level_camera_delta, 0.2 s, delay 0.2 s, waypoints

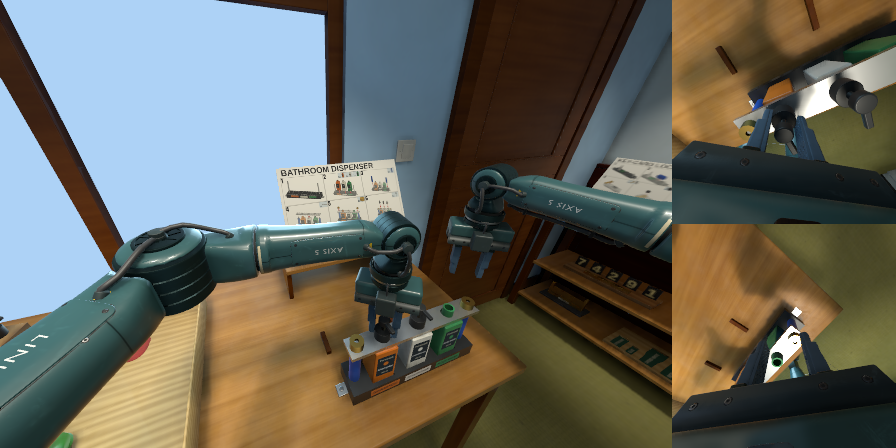R 301 331 415, 1 100 1, 95 -1 -32, 44. L 93 383 301, 1 100 -1, 95 -1 -31, 32. Base. Camera 546, 0 46 89, 100 0 0

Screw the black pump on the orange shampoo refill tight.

R500500500500499500500 L500500500500506500468 B500500500
